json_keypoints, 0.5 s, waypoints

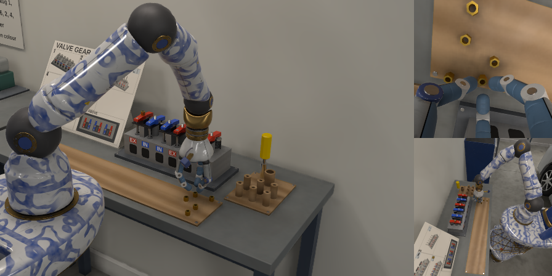R 433 -173 36, -1 0 -100, 27 96 0, 17, tips 0 -17 146, 14 9 146, -14 8 146. Base. Camera -567 -798 737, 78 46 -43, 52 -85 4
{"arm": {"points": [434.0, -173.1, 156.2, 428.3, -190.8, 36.2, 438.4, -155.0, 36.2], "thumb": [0.0, -16.8, 146.4], "index": [14.4, 8.6, 146.4], "middle": [-14.1, 8.2, 146.4]}, "base": [0.0, 0.0, 0.000]}

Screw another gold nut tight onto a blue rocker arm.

{"arm": {"points": [433.4, -173.8, 135.7, 428.4, -190.7, 15.6, 438.7, -155.5, 15.8], "thumb": [0.0, -16.9, 146.4], "index": [14.1, 8.1, 146.0], "middle": [-14.4, 8.6, 146.1]}, "base": [0.2, 0.0, 0.000]}
